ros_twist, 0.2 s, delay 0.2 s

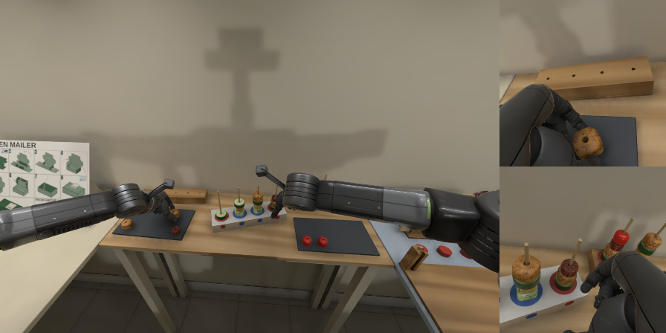R 538 -3 112, 13 32 -94, 94 -35 1, 32, tips 15 14 125, 15 79 125, 6 44 73, -10 41 64, -22 39 58. L 528 370 38, 18 -29 -94, -85 -52 0, 17, tips 15 -23 124, 15 -67 126, 7 -43 72, -10 -40 64, -22 -39 58. Base. Camera 89 17 550, 83 13 -54, 16 -99 0

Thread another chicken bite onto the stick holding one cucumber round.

right_twist: {linear: {x: -0.049, y: -0.191, z: -0.048}, angular: {x: 0.00, y: -0.03, z: 0.66}}
right_gripper: {position: 0.033}
right_thumb: {thumb_x: 0.000, thumb_y: 0.000, thumb_z: 0.000}
right_index: {index_x: 0.000, index_y: 0.000, index_z: 0.000}
right_middle: {middle_x: 0.000, middle_y: 0.000, middle_z: 0.000}
right_ring: {ring_x: 0.000, ring_y: 0.000, ring_z: 0.000}
right_little: {little_x: 0.000, little_y: 0.000, little_z: 0.000}
left_twist: {linear: {x: -0.004, y: -0.165, z: 0.143}, angular: {x: 0.00, y: -0.01, z: -0.03}}
left_gripper: {position: 0.002}
left_thumb: {thumb_x: 0.001, thumb_y: 0.005, thumb_z: 0.004}
left_index: {index_x: 0.000, index_y: 0.000, index_z: 0.000}
left_middle: {middle_x: 0.000, middle_y: 0.000, middle_z: -0.005}
left_ring: {ring_x: 0.000, ring_y: 0.000, ring_z: -0.008}
left_little: {little_x: -0.003, little_y: 0.000, little_z: -0.008}
cmd_vel: {linear: {x: 0.000, y: 0.000}, angular: {z: 0.00}}
